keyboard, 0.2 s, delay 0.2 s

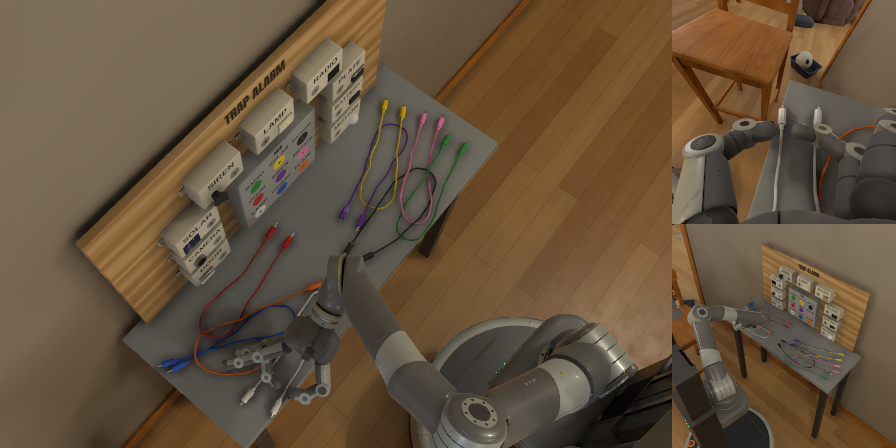R -70 1456 231, -45 54 -71, -88 -14 45, 18, tips 0 -22 158, 30 124 158, 0 19 160, -30 123 159. Base. Camera 1490, 2 92 38, 100 -3 0

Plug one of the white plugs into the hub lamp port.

> a3 f7 s7
